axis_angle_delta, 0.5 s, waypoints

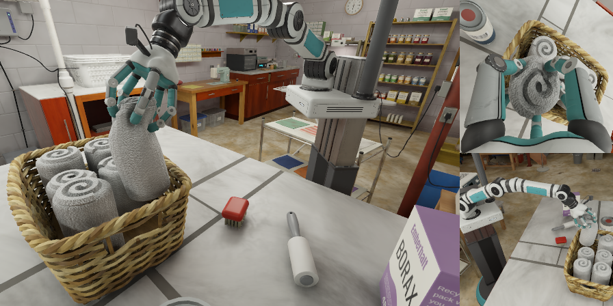R 695 611 326, 37 46 -81, 39 -87 -32, 58, tips 0 -41 147, 35 -12 147, 20 28 147, -21 29 148, -34 -12 147. Camera 536 1072 467, -7 -90 -43, -100 7 2

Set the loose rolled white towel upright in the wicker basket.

position: 0.8 0.8 -9.5; rotation: -0.76 0.65 -0.01 1.8; gripper: 4.5; thumb: 0.0 0.2 0.0; index: -0.4 0.2 -0.1; middle: -0.2 -0.4 -0.1; ring: 0.3 -0.5 -0.1; little: 0.5 0.2 -0.1
